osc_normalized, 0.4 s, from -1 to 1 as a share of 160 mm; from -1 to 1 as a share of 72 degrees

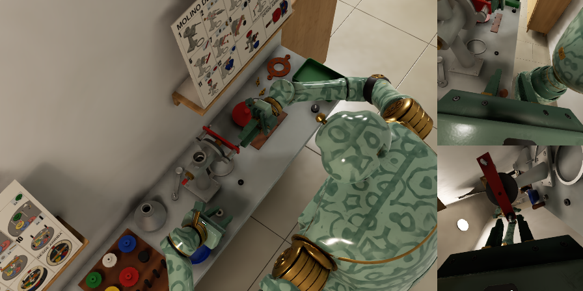R 462 -43 949, 1 100 0, -17 0 -99, 30. L 370 182 934, -1 -79 -61, -100 2 0, 37. Base. Camera -13 539 2315, 34 -34 -88, -79 -62 -7

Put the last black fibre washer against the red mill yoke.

[0.002, -0.029, 0.000, 0.000, 0.000, 0.000, 0.46, 0.000, 0.000, 0.000, 0.000, 0.000, 0.000, 0.33, 0.000, 0.000, 0.000]
